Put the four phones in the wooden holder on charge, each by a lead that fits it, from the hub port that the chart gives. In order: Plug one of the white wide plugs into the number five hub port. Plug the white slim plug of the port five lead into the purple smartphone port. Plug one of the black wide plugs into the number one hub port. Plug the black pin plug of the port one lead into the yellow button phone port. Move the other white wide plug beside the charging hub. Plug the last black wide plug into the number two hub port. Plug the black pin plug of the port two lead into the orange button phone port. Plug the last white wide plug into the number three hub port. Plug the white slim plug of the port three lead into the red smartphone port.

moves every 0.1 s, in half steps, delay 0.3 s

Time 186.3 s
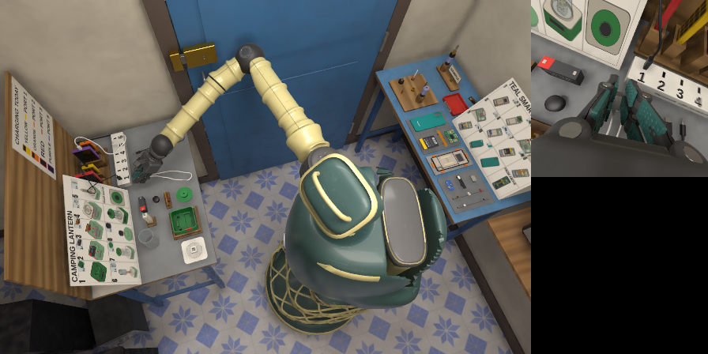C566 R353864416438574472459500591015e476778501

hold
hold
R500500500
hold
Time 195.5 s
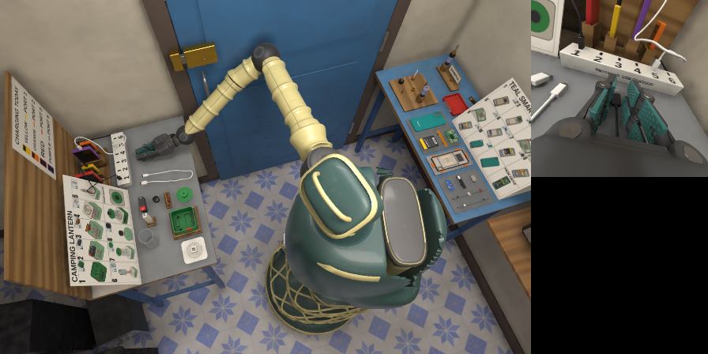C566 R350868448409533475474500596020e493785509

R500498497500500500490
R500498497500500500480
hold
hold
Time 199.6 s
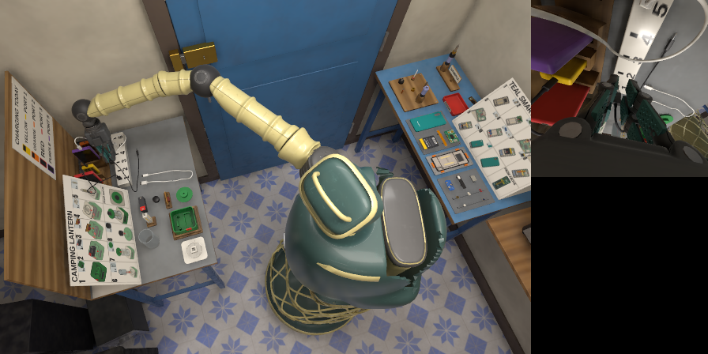C566 R326843434509594467596501527015e438766467

R501520499
R503530500
R503532500499500499500
R504534498
R503534497
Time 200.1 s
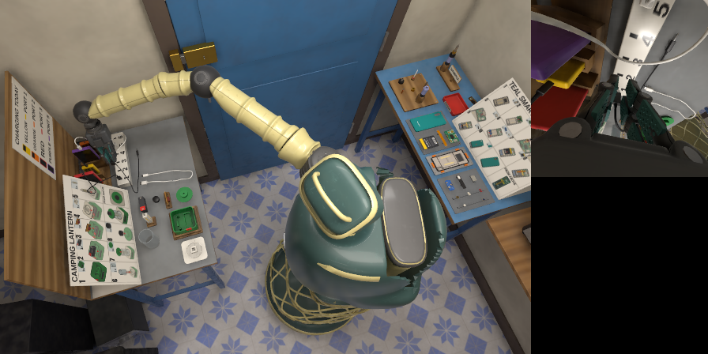C566 R326846434509594467596501528015e438767467

R501530499
R500524500
R500518500
R501514499
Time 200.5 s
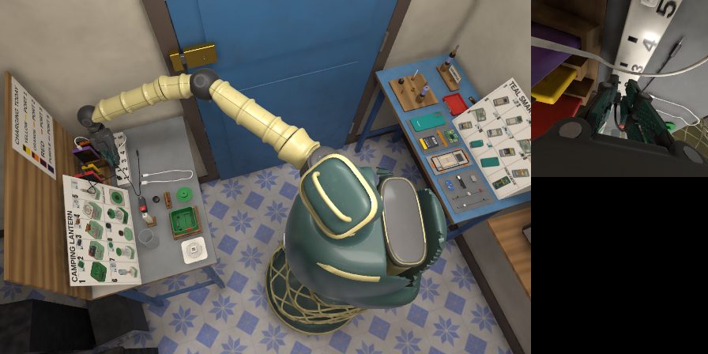C566 R326853434509594466596500528015e437770467

R501512499
R501512499
R499510499
R499510499
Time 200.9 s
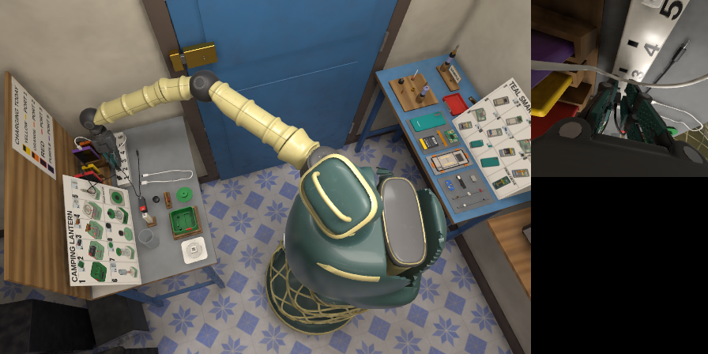C566 R326857434509594466596500527015e436773466

R501508499
hold
hold
R499510499
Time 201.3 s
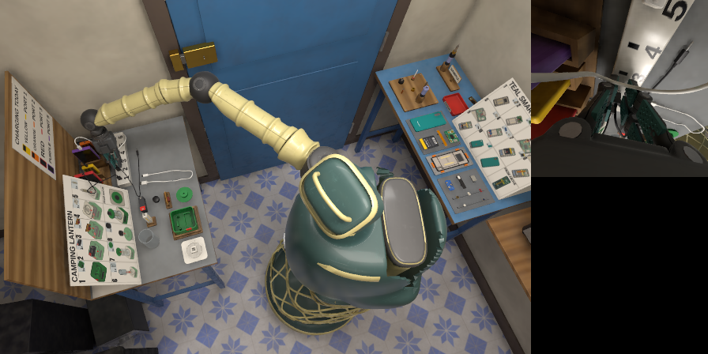C566 R326859434509594466596500528015e436774466

R497518497
R497522497
R497524497
R499520499
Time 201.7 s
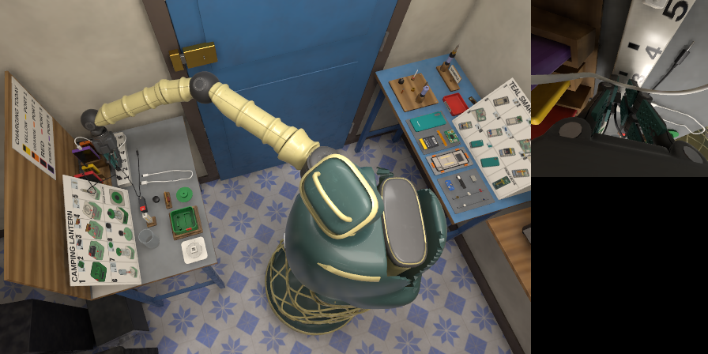C566 R326859434509594466596500528015e436774466

hold
R501510499
R500504497
R500496497
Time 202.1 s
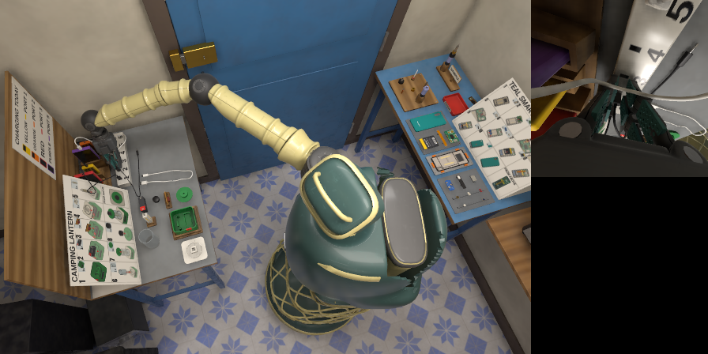C566 R326861434509593465596501527015e435776465

R500492497
R501490499
hold
hold
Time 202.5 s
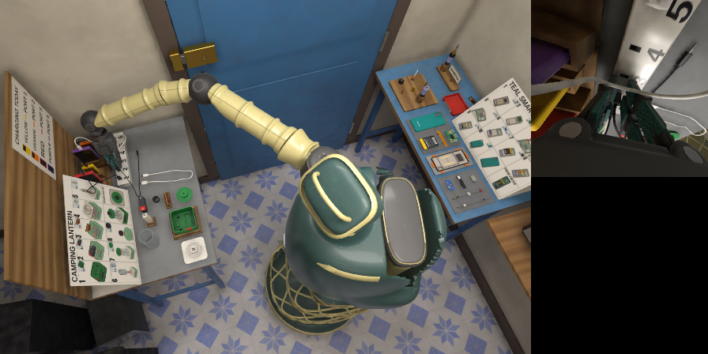C566 R325861434510594467596500528015e435775465

R501492499500500500514
R501492499500500500512
R501494499
hold
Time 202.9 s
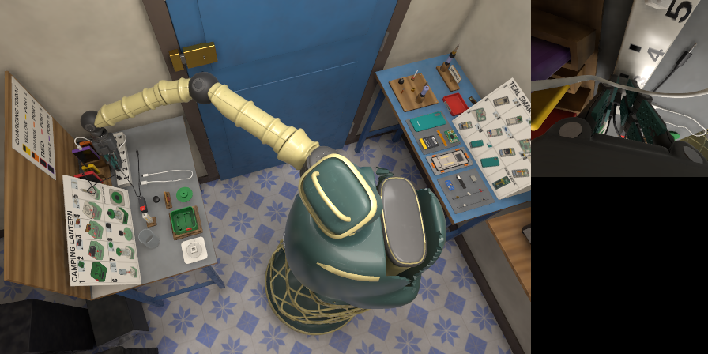C566 R326860434509594467596500527015e435774465

R500492500
R500474500501500501500
R501446501506498503500
R503422503511498503500
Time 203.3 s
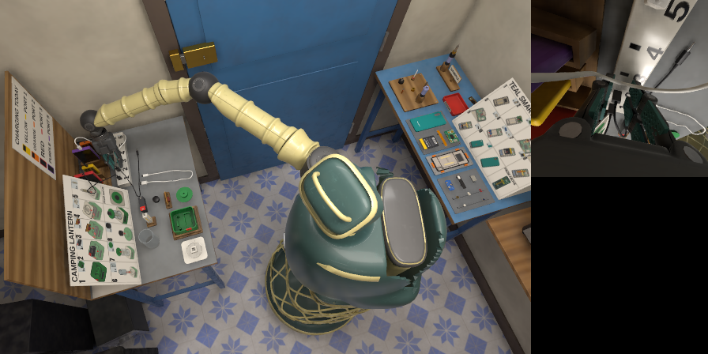C566 R325859434509594467596500527027e436774465

R509406505520498505500
R514394508531498508500
R523400511543498513500
R530424509551496516500
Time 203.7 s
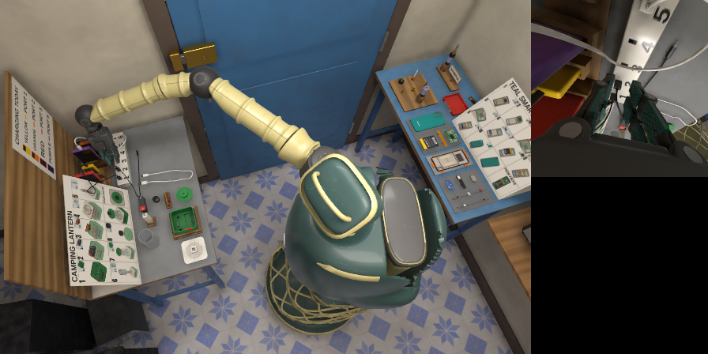C566 R326844435507597475596501529027e438763467

R536460512558496517504e530418495
R536492512561496517500
R537520513560494518500
R537540513560494518500
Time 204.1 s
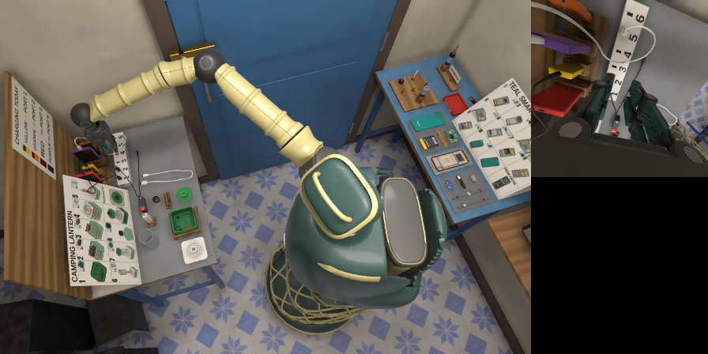C566 R331829437497600505595501530027e444748468

R536558512558496520500
R533574512557496518500
R529582513550496517500
R522580515541498515500
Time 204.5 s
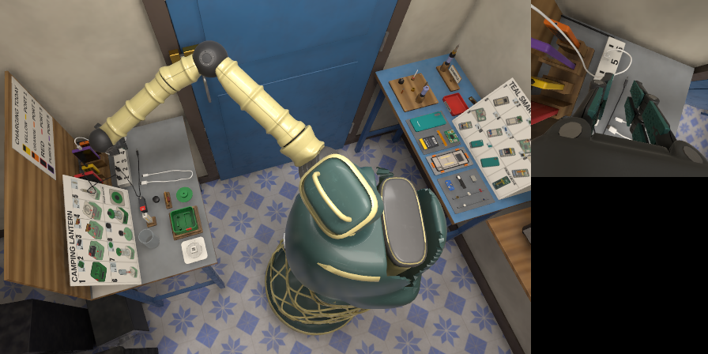C566 R339834441483587546594501534031e447735464

R514570514531498511500
R506554508523498508500
R503536506514498505500
R500518503
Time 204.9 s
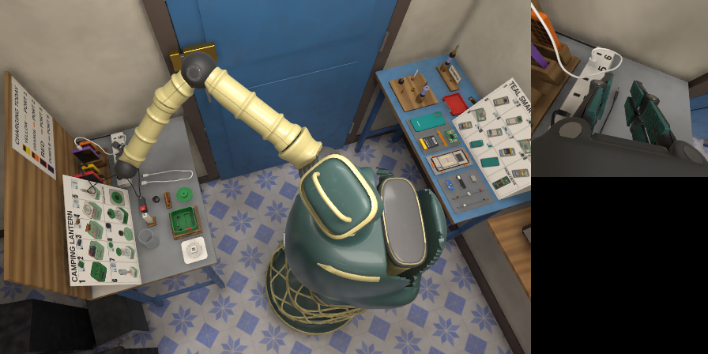C566 R344852444471562573593500536031e437736450

R501508501503500500500
R500504500
hold
hold
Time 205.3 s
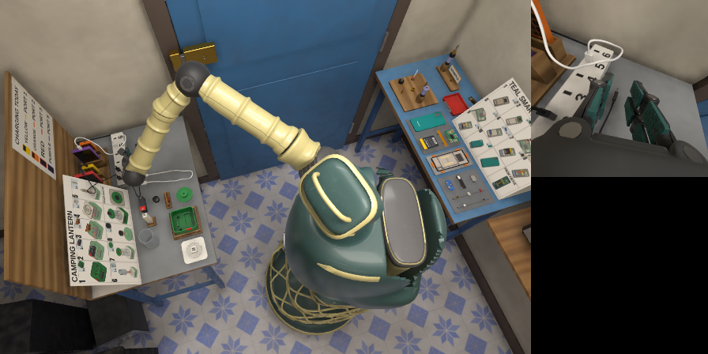C566 R345857446470557577593500537031e433740447

hold
R500504506504502501489
R495510511510504504500
R493520516514508505500
